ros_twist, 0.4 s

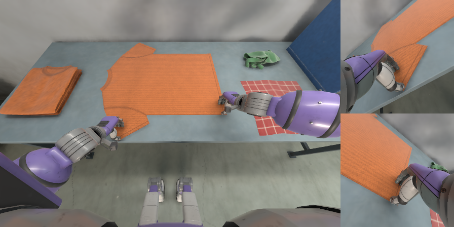R 443 -268 816, 0 0 -100, 100 0 0, 44, tips 15 17 125, 21 76 126, 4 76 125, -12 77 122. L 314 235 816, 0 0 -100, -100 -1 0, 44, tips 15 -17 124, 21 -76 126, 4 -77 125, -12 -77 122. Base. Head 0 62. Camera 139 0 1322, 47 0 -88, 0 -100 0

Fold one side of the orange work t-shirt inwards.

right_twist: {linear: {x: 0.009, y: 0.000, z: -0.001}, angular: {x: 0.00, y: 0.00, z: 0.00}}
right_gripper: {position: 0.033}
right_thumb: {thumb_x: 0.000, thumb_y: 0.015, thumb_z: 0.000}
right_index: {index_x: 0.000, index_y: -0.018, index_z: 0.000}
right_middle: {middle_x: 0.000, middle_y: -0.013, middle_z: 0.000}
right_ring: {ring_x: 0.000, ring_y: -0.013, ring_z: 0.000}
left_twist: {linear: {x: 0.009, y: 0.000, z: -0.001}, angular: {x: 0.00, y: 0.00, z: 0.00}}
left_gripper: {position: 0.034}
left_thumb: {thumb_x: 0.001, thumb_y: -0.013, thumb_z: 0.000}
left_index: {index_x: 0.000, index_y: 0.017, index_z: 0.001}
left_middle: {middle_x: 0.000, middle_y: 0.014, middle_z: -0.001}
left_ring: {ring_x: 0.000, ring_y: 0.013, ring_z: 0.000}
cmd_vel: {linear: {x: 0.000, y: 0.000}, angular: {z: 0.000}}
head: {pan: 0.00, tilt: 0.00}
